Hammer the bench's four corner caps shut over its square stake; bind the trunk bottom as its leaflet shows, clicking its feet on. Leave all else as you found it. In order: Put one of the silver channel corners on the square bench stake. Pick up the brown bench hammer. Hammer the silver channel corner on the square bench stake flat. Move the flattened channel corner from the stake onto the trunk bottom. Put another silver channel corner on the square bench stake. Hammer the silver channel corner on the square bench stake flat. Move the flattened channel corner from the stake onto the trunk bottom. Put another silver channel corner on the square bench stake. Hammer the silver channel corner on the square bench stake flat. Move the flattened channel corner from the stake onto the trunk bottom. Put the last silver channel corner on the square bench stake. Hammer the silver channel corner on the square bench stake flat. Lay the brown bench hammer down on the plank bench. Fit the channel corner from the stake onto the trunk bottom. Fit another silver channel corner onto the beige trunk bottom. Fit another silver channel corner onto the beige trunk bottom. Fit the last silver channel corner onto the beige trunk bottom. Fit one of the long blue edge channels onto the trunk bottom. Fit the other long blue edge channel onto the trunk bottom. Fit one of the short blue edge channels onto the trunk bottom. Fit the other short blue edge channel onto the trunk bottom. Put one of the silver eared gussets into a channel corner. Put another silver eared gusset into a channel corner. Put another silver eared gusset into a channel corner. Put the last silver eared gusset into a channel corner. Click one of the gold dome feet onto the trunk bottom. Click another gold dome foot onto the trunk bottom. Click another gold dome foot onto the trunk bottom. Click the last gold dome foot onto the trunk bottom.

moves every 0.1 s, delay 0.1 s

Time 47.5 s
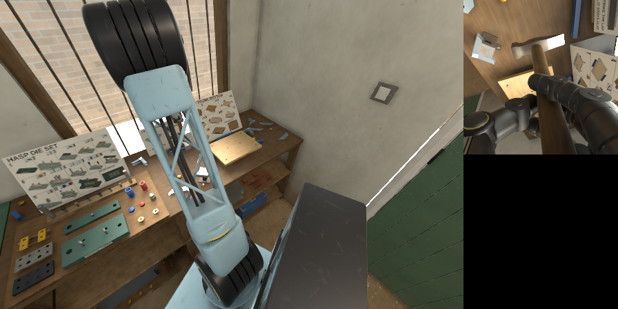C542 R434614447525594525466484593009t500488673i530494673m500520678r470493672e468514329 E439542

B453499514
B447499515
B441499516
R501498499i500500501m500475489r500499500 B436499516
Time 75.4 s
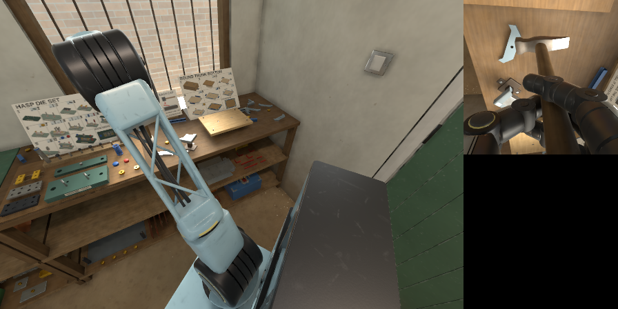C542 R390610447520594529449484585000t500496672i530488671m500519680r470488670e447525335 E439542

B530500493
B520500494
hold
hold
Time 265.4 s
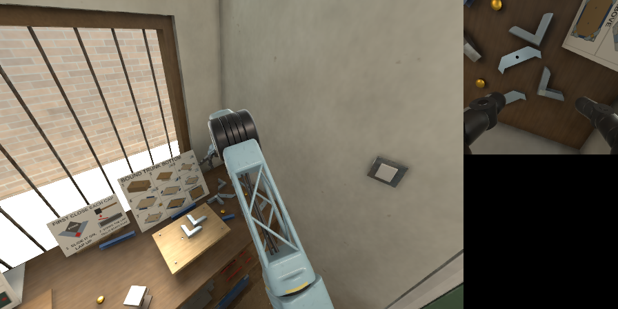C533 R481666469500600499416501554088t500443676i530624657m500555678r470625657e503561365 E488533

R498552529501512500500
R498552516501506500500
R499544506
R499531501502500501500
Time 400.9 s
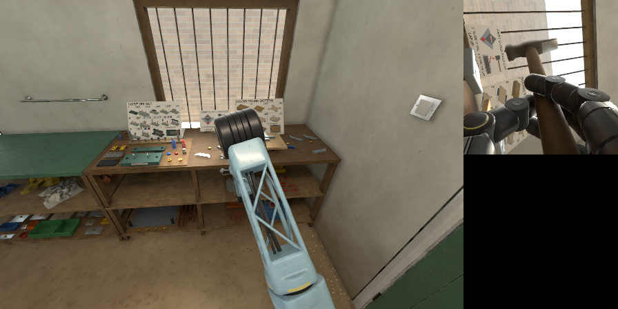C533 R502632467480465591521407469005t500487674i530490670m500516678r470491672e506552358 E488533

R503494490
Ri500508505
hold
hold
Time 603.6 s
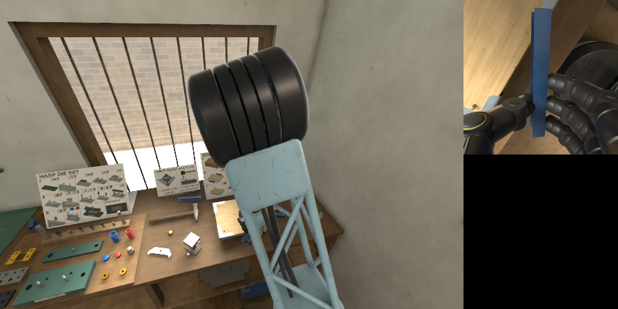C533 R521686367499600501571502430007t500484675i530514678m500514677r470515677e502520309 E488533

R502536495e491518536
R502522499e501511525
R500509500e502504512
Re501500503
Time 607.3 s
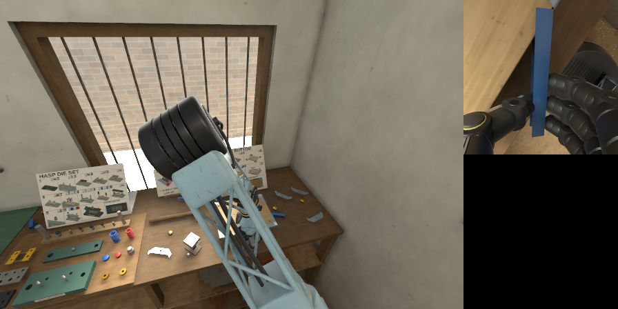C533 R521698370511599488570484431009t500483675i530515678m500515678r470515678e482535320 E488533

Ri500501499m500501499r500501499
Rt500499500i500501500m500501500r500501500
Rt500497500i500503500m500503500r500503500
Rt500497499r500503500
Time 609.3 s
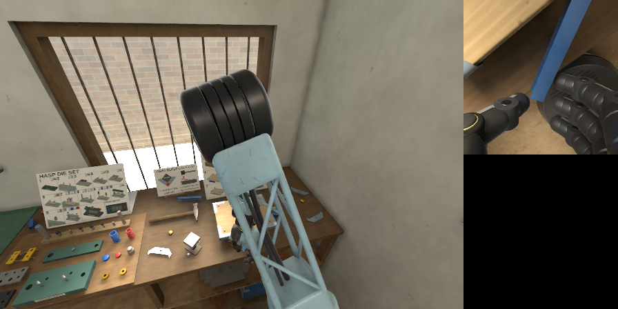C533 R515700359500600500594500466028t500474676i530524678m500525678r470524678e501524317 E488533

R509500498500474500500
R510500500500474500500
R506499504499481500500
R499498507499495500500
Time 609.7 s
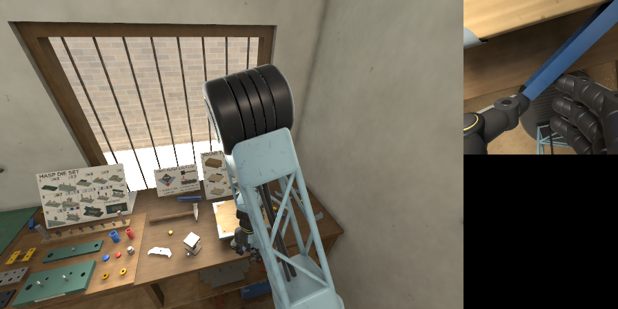C533 R518700359500600500600500499028t500474676i530524678m500525678r470524678e508523320 E488533

R491497510500506500500
R489498511500512500500
R489498513500514500500
R489498514500514500500
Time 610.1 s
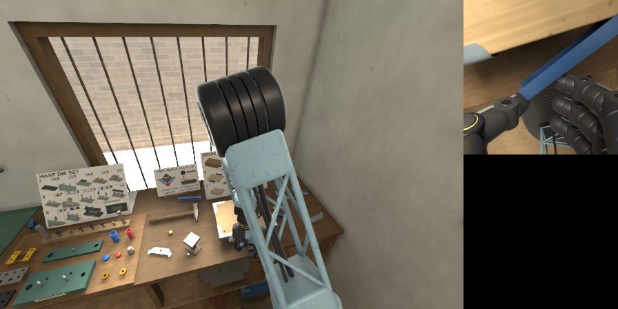C533 R515699363500600500599500489028t500474676i530524678m500525678r470524678e504523319 E488533

R489497514501514500500
R490497515501514500500t500499500
R493498513500508500500
R498499509500496500500
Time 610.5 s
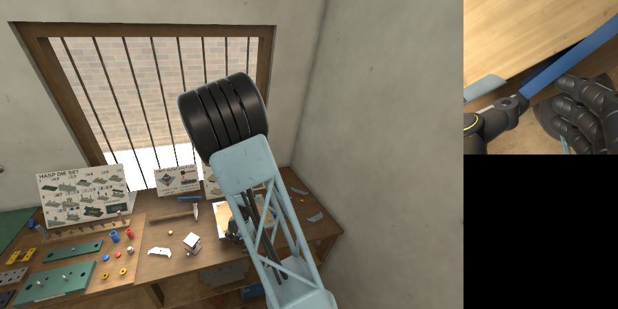C533 R510698370500600500595500469028t500473676i530524678m500525678r470524678e497526318 E488533

R503499505500485500500
R506500504500478500500
R507500504500477500500
R506501504500480500500
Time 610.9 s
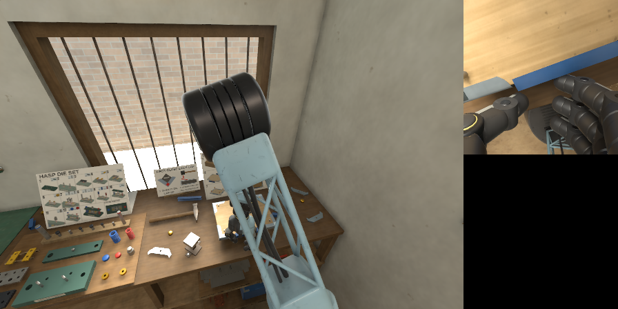C533 R511698371500600500600500492029t500473676i530524678m500525678r470524678e499526320 E488533

R504500502500487500500
R502500501500494500500
R501498498
R502494494
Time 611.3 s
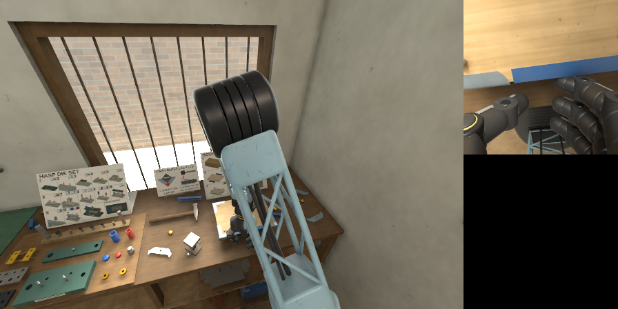C533 R513698372500600500600500508029t500473676i530525678m500525678r470524678e503525322 E488533

R502489492
R501484493
R505482500
R512484507
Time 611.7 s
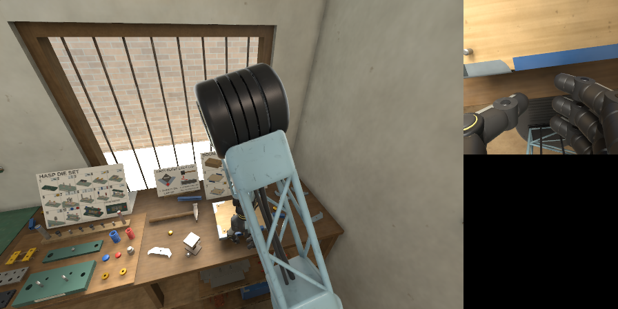C533 R514693369500600500600500507029t500473676i530525678m500525678r470524678e505522317 E488533

R518486513
R522488515
R521488515
R518490513e504500502
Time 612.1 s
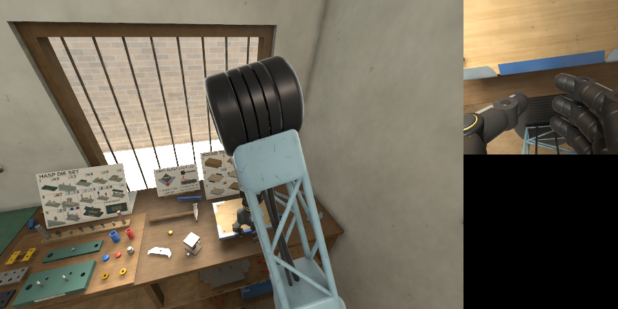C533 R522686375500600500600500507029t500473676i530525678m500525678r470524678e510520315 E488533

R512493509
R505497505
hold
hold
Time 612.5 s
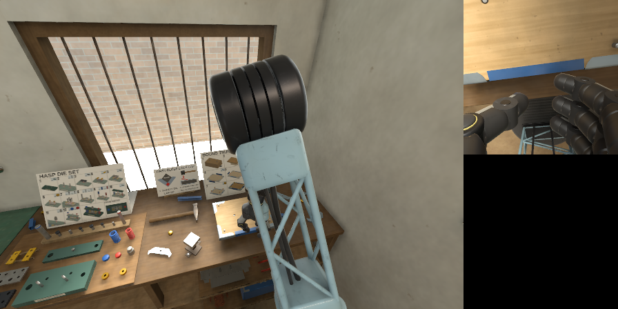C533 R525685378500600500600500507029t500473676i530525678m500525678r470524678e510520315 E488533

hold
hold
R496492503500498500500i500501500m500501500r500501500
R489485508500496500500
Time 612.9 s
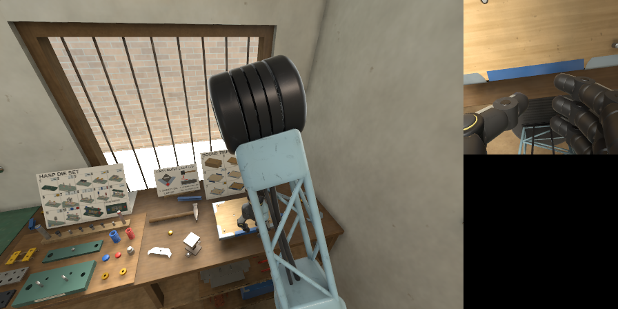C533 R525684378500600500600500508029t500473676i530525678m500525678r470524678e510520315 E488533

R475486517500492499500
R462493525500487499500
R452499532500483498500
R449499535501480498500
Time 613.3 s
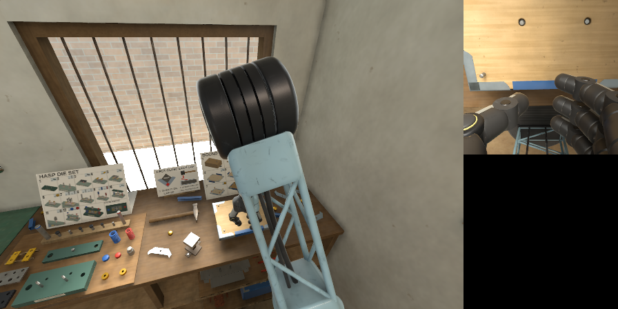C533 R511680387502600500597498525030t500473676i530525678m500526678r470525678e504521314 E488533

R447500536501477498500
R446500535501475499500
R447500536501475499500
R447500536502474499500
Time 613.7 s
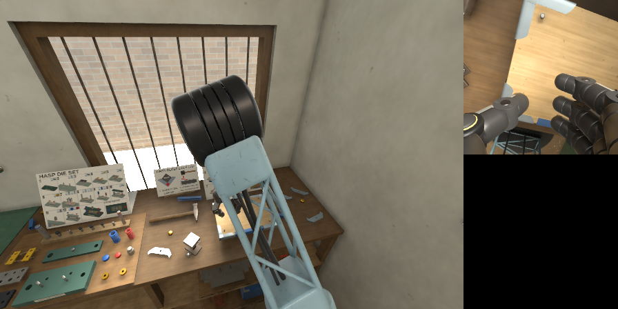C533 R491680400505600502585495552030t500473676i530525678m500526678r470525678e496527318 E488533

R447501536502473499500
R447500535502473499500
R448500535503473499500
R447500535503472500500
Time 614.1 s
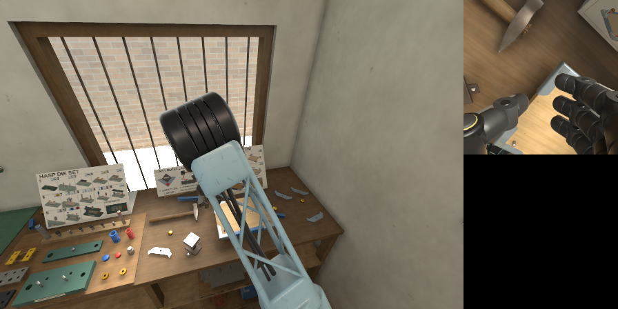C533 R469680414506600506559492580030t500473676i530525678m500526678r470525678e488534325 E488533

R447500535503473500500
R448500536503475500500e484524519
R448501536503476500500e484527520
R448504535502477501500e486529523
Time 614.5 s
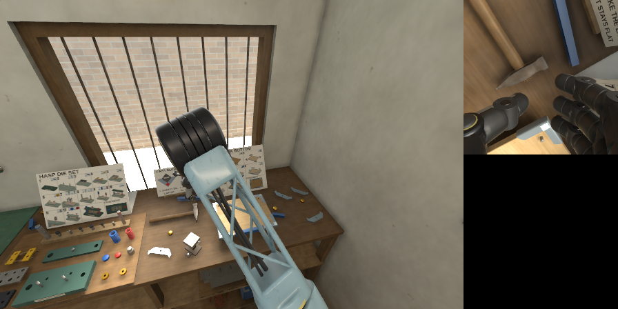C533 R444680430504599511521488597030t500473676i530525678m500526678r470525678e479547334 E488533

R450512535502478501500e487533526
R455521532503481501500
R466533523502486501500
R479540514502491501500
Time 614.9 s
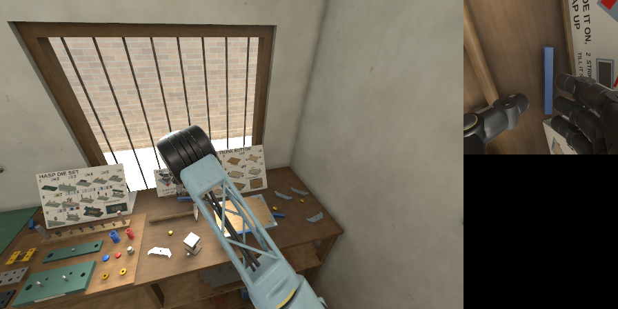C533 R425688442500599514494486599030t500473676i530525678m500526678r470525678e473562345 E488533

R493537507501495501500
R499528502
R501515500
hold
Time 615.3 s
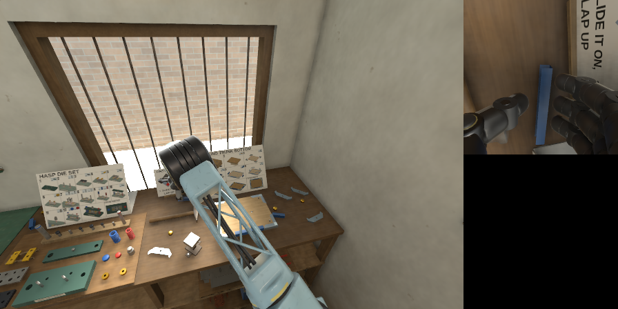C533 R423700444499599514490486598030t500473676i530525678m500526678r470525678e471570349 E488533

hold
hold
R505508504501501500500
R507516508
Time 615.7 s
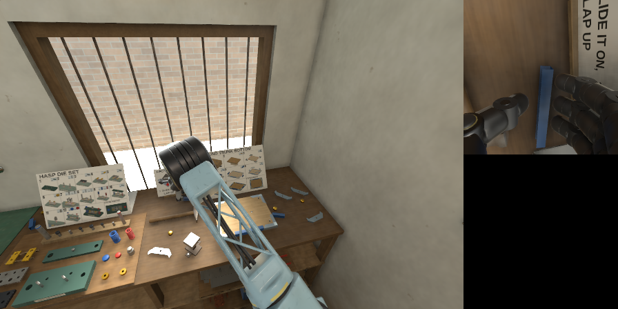C533 R423701445499599515491485598030t500473676i530525678m500526678r470525678e471570350 E488533

R507519508500502500500
R504515506
R502512503
R501511503
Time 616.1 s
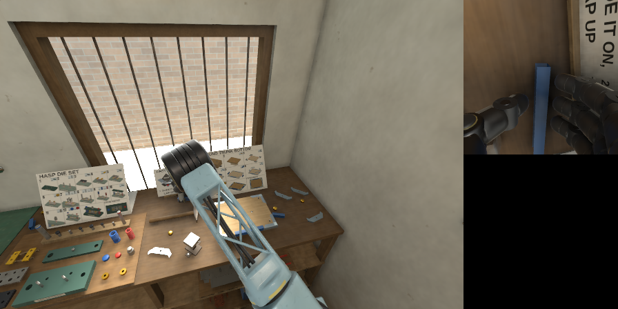C533 R425708447499599515492485599030t500473676i530525678m500526678r470525678e470574352 E488533

R501508501
Rt500501500i500499500m500499500r500499500
Rt500504500i500495500m500495500r500496500
Rt500507501i500492500m500492500r500492500
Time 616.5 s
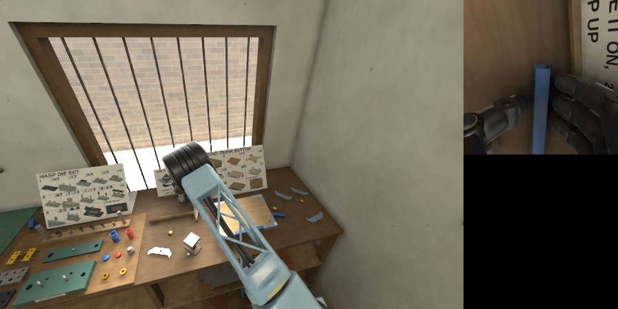C533 R425709448499599515492485599028t500474675i530525678m500525678r470525678e470575353 E488533

Rt500510501i500489500m500490500r500490500
Rt500501500i500499500m500499500r500499500
Rt500508498i500495499m500495499r500496499
Rt500515494i500492497m500492497r500492497
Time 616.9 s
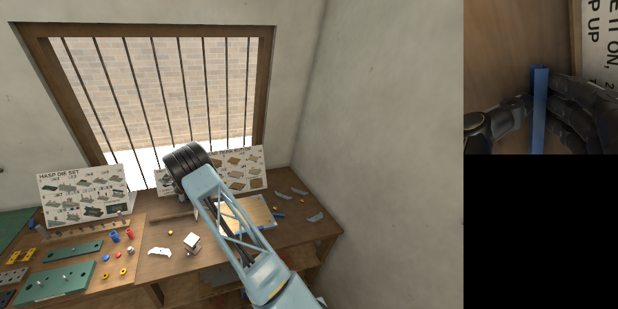C533 R425709448499599515492485599015t500480675i530517678m500518678r470518678e470575353 E488533

Rt500518493i500489497m500489497r500489497
R500500500i500491497
R500495499i500490497m500491497
R500489499i500490496
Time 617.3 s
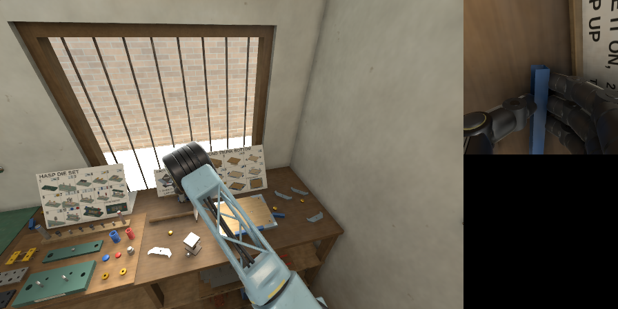C533 R425709448499599515492485599008t500485674i530515678m500515678r470516678e470576353 E488533

R500484498m500490496r500490496
R500481497
R500475496
R501467496
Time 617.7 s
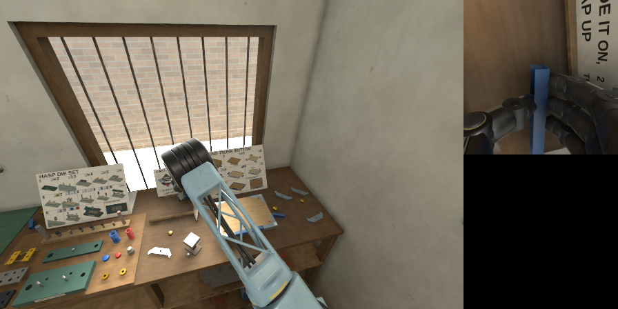C533 R425701446499599515492485599008t500485674i530515678m500515678r470515677e472570350 E488533

R504459497
R510454500499501500500
R529458503498504500500
R550469505497506500500
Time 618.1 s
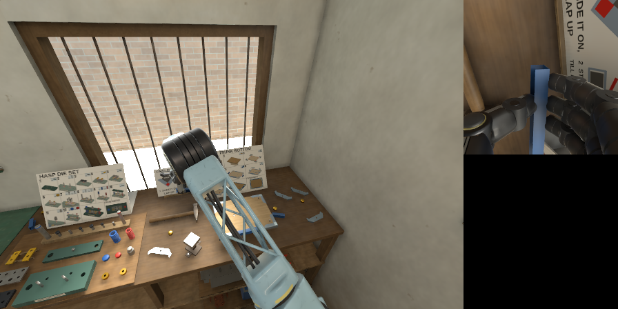C533 R428686446499599515493485599008t500485674i530515678m500515678r470515677e475562347 E488533

R563483506496508500500
R566492506495510500500
R567498506494511500500
R568500507495511500500e525493510
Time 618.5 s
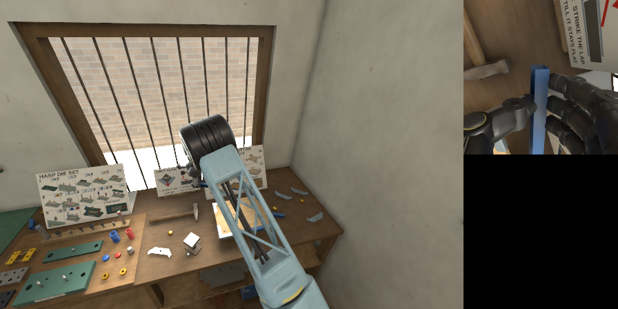C533 R457679449500600509508491599008t500485674i530515678m500515678r470515677e490552349 E488533

R568500506495510500500
R567501506495510500500
R567507507495510501500
R563516506496510501500
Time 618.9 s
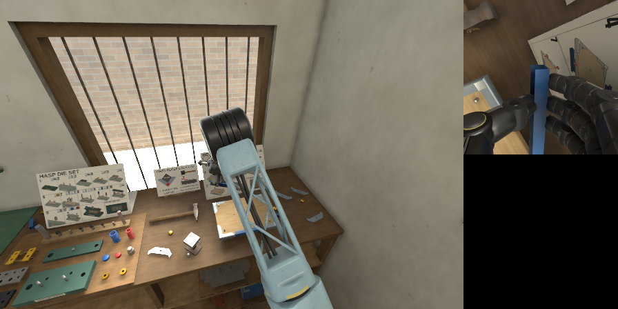C533 R481680452501600503520497598008t500485674i530515678m500515678r470515677e498550352 E488533

R549530504496507500500
R532540502497505500500
R516540501
R506530501
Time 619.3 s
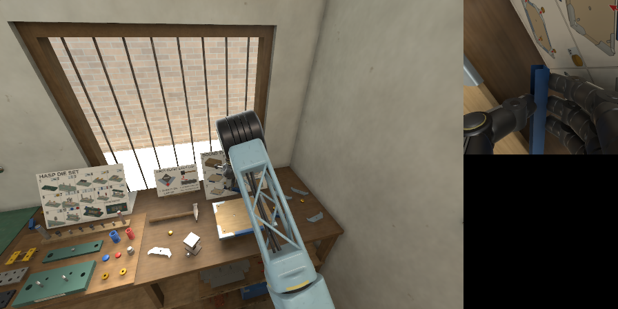C533 R499693453499600498530502595008t500485674i530515678m500515678r470515677e506554361 E488533

R500515500
hold
hold
hold
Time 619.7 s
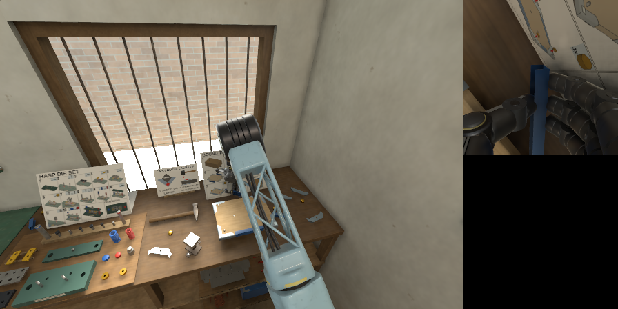C533 R500699453500600498530502595008t500485674i530515678m500515678r470515677e506559364 E488533

hold
R501501496504498498500
R501502493507497497500
R500501491507497498500
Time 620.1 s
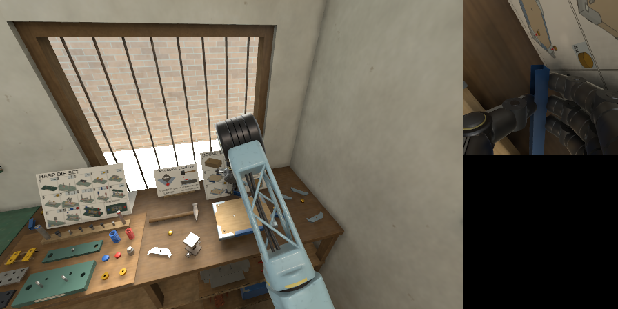C533 R500699452502600503528497596008t500485674i530515678m500515678r470515677e505556362 E488533

R500501493504498499500
R502500494
R501500494
hold
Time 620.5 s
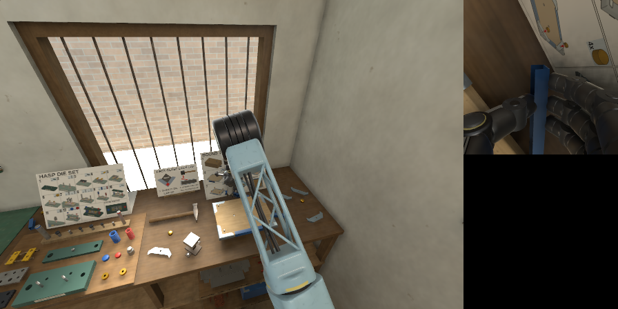C533 R500699450502600506526493596008t500485674i530515678m500515678r470515677e504554359 E488533

hold
R500497500
R500495499
R500495499
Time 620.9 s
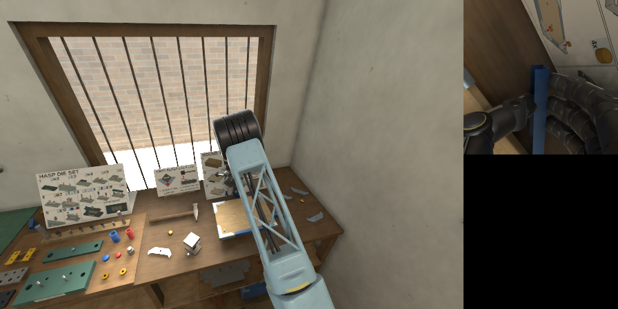C533 R500699449502600506526493596008t500485674i530515678m500515678r470516678e504553359 E488533

Rt500513495
R501500499
R501501496
R501501495503500499500
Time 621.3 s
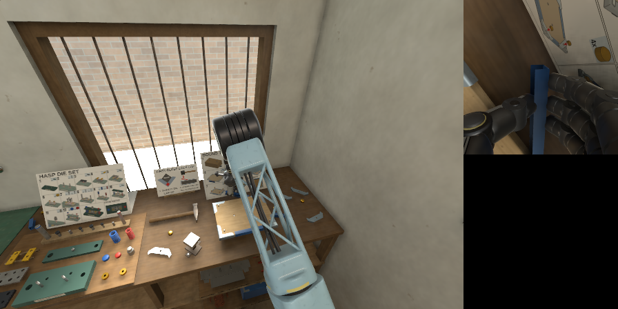C533 R501698448502600506526493596008t500484674i530515678m500515678r470515677e505552358 E488533

R500500495506500498500
R500500494508500497500
R501500494509500497500
R501500495510501498500
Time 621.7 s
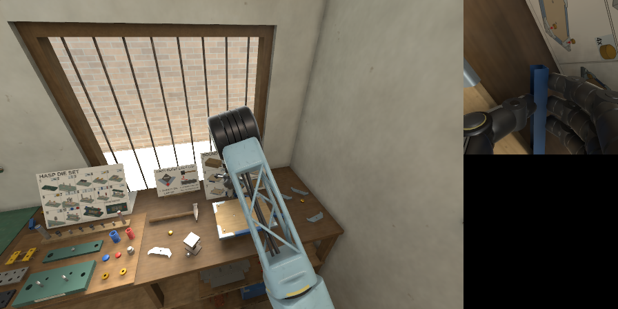C533 R501698447505599515525484596008t500484674i530514678m500515678r470516678e502550355 E488533

R501499495509501498500
hold
R500500499502500499500
hold
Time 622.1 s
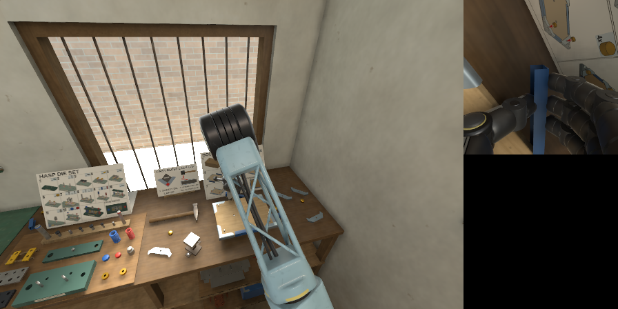C533 R501698446508597524525475593008t500484674i530514678m500515678r470516677e498547350 E488533

hold
Rt500510496i500493497m500493497r500492497
Rt500503499i500498499m500497499r500497499
Rt500499500i500501500m500501500r500501500
hold
Rt500499500i500501500m500501500r500501500
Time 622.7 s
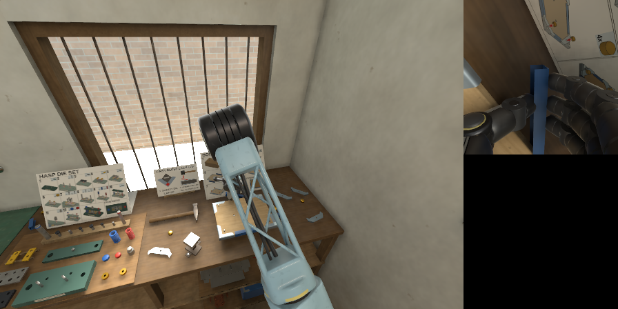C533 R501698446508597524525474593010t500483674i530516678m500516678r470517678e498547350 E488533

Ri500501500m500501500r500501500
Rt500498500i500502500m500502500r500502500
hold
hold
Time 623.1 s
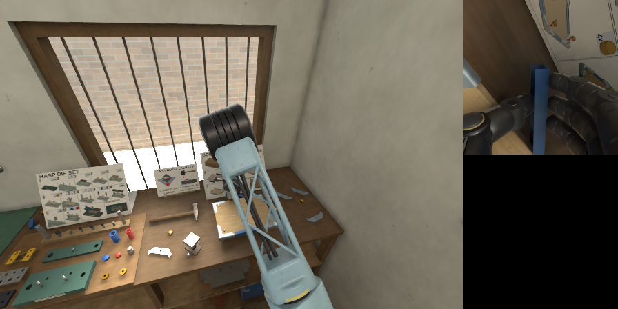C533 R501698446508597524525474593014t500481675i530517678m500518678r470519678e498547350 E488533

hold
R500500500499500501500i500501500m500501500
R499501501494500502500t500495500i500506500m500505500r500504500
R499502503487500504500t500494501m500505500r500505500
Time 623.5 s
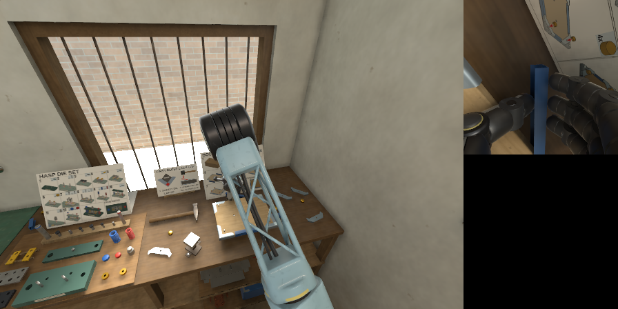C533 R501698446507597521525478594017t500480675i530520678m500520678r470520678e499548351 E488533

R498503504483500506500
R498503505483500506500t500496501m500502500
R492502505489503504500i500501500
R486501505495507502500m500501500
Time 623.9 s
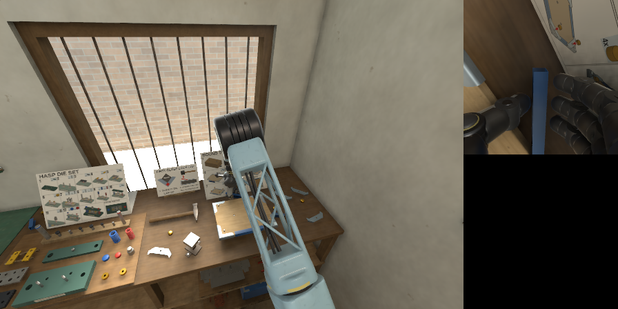C533 R499699447501600501527499596026t500474676i530524678m500524678r470524678e505554360 E488533

R483500505499509501500
R484499506500509500500
R484500506500509500500
R483500506500510500500
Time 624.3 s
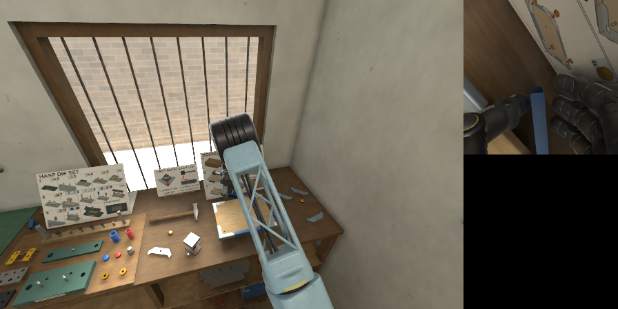C533 R492699449500600500540500592028t500474676i530524678m500524678r470524678e501557360 E488533

R489500506500513500500
R495500506500516500500
R500500507500521500500e489508500
R503499507500525500500i500501500e489508500
